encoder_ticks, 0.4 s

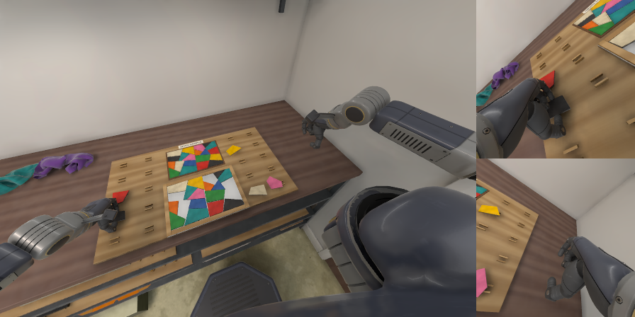R joints 96 97 -86 110 80 -58 31, 431 -419 1011, 0 1 -100, 98 -20 0, 32, tips 15 14 109, 16 79 109, 6 44 74, -10 40 66, -22 39 60. L joints 82 82 -113 112 44 -44 52, 443 309 851, 0 -2 -100, -100 -1 0, 20, tips 16 -21 107, 17 -70 108, 6 -43 73, -10 -40 66, -21 -39 59. Torso joints 560. Base. Camera 105 -26 1418, 61 -22 -76, -34 -94 0
3140,3155,1066,3299,2961,1387,2402,32,15,14,109,16,79,109,6,44,74,-10,40,66,-22,39,60,2980,2979,757,3328,2543,1551,2642,20,16,-21,107,17,-70,108,6,-43,73,-10,-40,66,-21,-39,59,560,0,0,2048

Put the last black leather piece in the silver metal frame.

3140,3155,1067,3299,2963,1387,2402,32,15,14,109,16,80,109,6,44,75,-10,40,66,-21,39,60,2978,2996,761,3334,2557,1552,2646,19,16,-23,107,17,-69,108,6,-43,73,-10,-40,65,-21,-39,58,559,0,0,2048
